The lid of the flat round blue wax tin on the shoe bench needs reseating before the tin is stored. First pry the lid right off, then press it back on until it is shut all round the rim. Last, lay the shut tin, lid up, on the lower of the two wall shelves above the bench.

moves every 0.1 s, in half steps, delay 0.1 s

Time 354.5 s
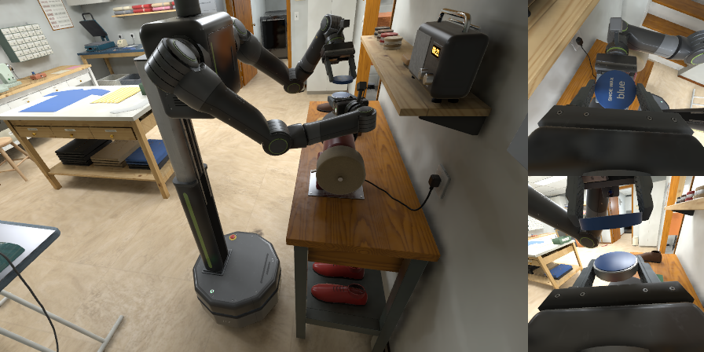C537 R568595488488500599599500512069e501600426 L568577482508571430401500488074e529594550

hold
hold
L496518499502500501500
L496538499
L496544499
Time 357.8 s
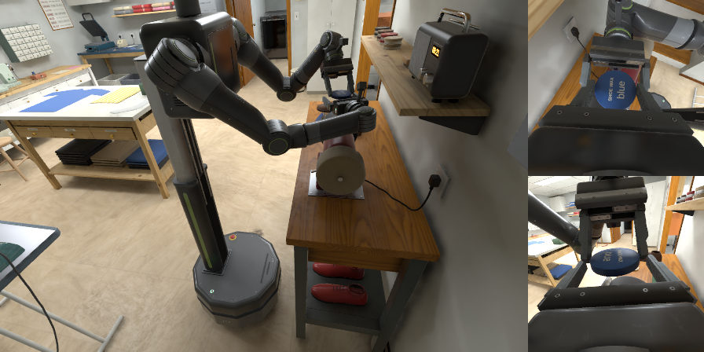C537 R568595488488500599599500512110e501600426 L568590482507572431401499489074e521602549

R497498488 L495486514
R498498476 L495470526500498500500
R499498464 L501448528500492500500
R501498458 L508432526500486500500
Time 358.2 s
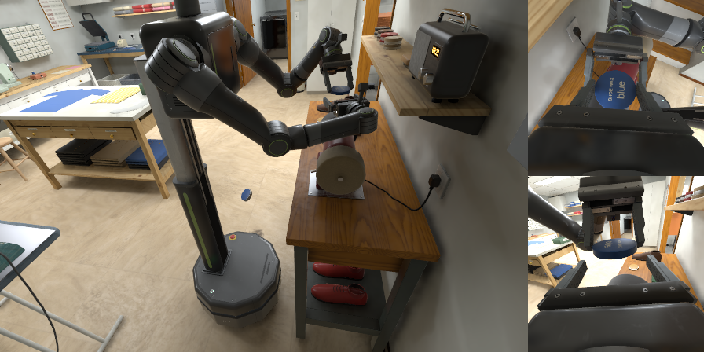C537 R568595485488501599599500512110e501600424 L568586486508572431401499487074e522599554

R501496458 L529424524500478500500
R500496460 L552422524500470500500
R498498469 L573432529500466500500
R498498479 L584444535500466500500
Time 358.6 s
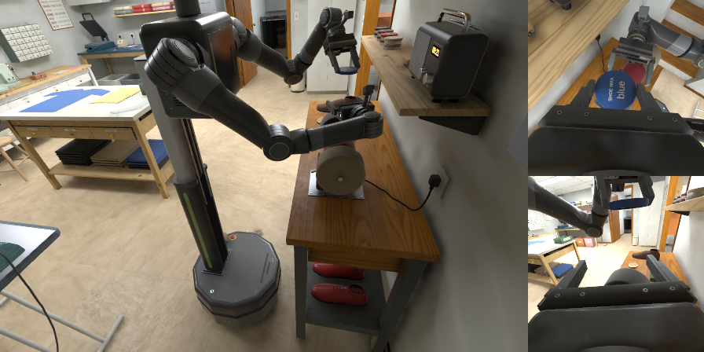C537 R569595476488501599599500512110e502600418 L577570492521572434405499469074e529587561

R498498489 L589456541500466500500
L590464546501466498500
L591472552501466498500
L590480556500466497500
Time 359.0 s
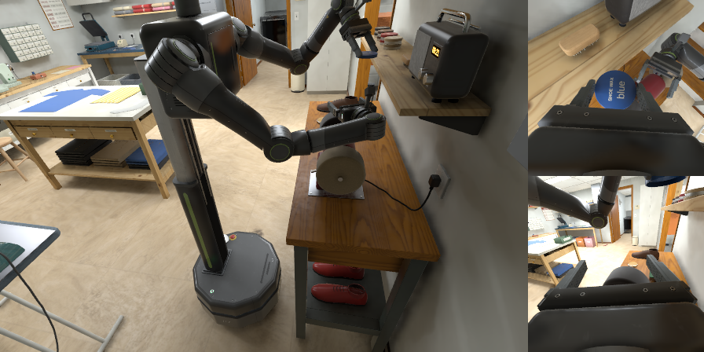C537 R569595475488500599599500512110e502600416 L597561502537572441416498446074e536576562

L589488561501466498500
L587494564501466498500
L583500566501466498500
L580506564503468500500
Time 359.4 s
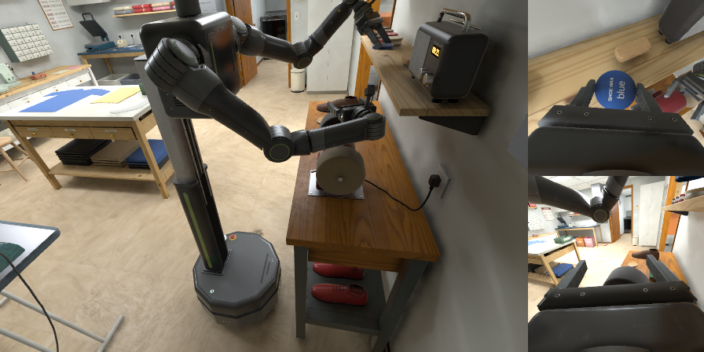C537 R569595475488500599599500512110e502600416 L618559516550572452432498427074e539569562

L570512554503470500500
L558514540501474498500
L545518520501480498500
L534520505501486498500
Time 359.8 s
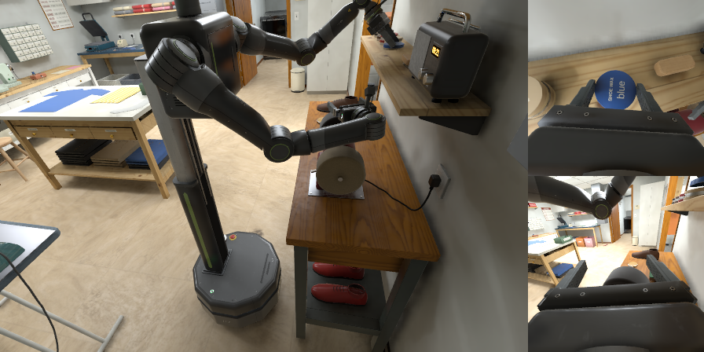C537 R569595475488500599599500512110e502600416 L633561527559572463449498414074e542566560

L517524497
L502524497
L496522499
L494516498
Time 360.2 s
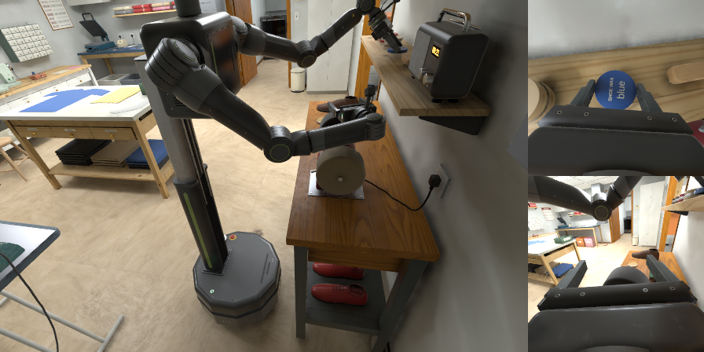C537 R569595474488500599599500512110e502600416 L637567528561572467453499412074e543567557

L494508498
hold
hold
hold
hold
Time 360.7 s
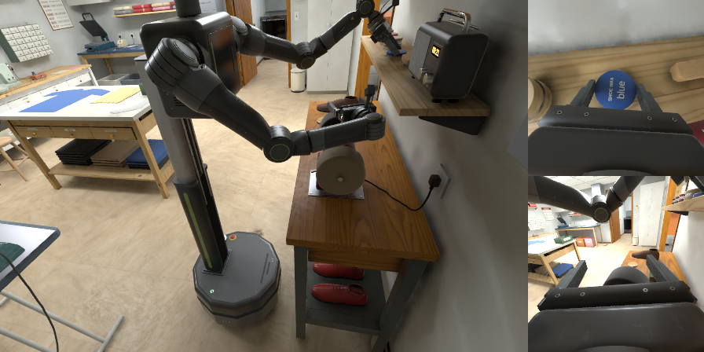C537 R569595475488500599599500512110e502600416 L636569528561572466453499412074e542569557

hold
L496496499
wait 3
L495500496
L495504496
L496504499
hold
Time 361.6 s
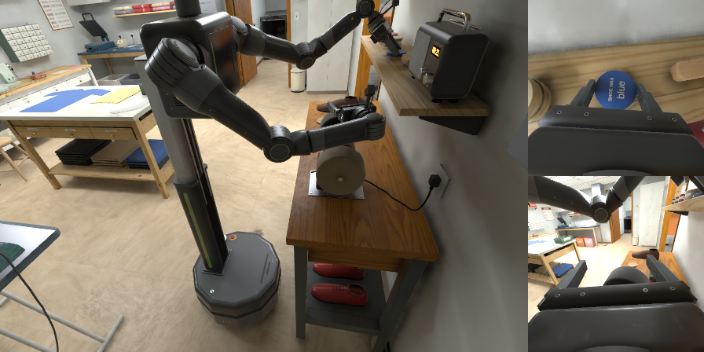C537 R569595475488500599599500512110e502600416 L636569528561572466453499412074e542569557

hold
hold
R492502491499502502500 L484484508
R485504484496504502500 L471474523498502499500
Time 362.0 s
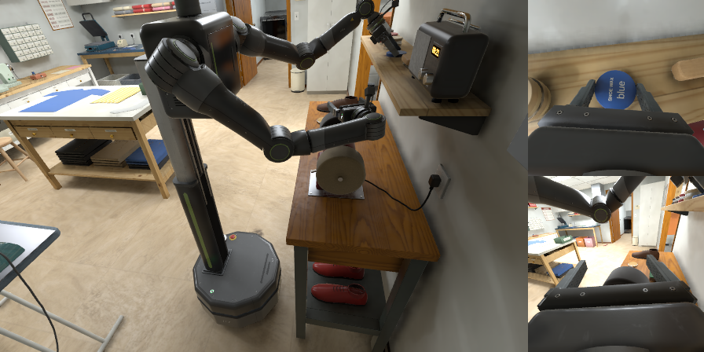C537 R569595474488500599599500512110e502600416 L636569528561572466452499412074e542569557

R481504476494506501500 L457468538498506499500
R479504472493506500500 L446466550500510500500
R478504466490506500500 L433468557500514500500
R477502461487508501500 L424474559500516500500
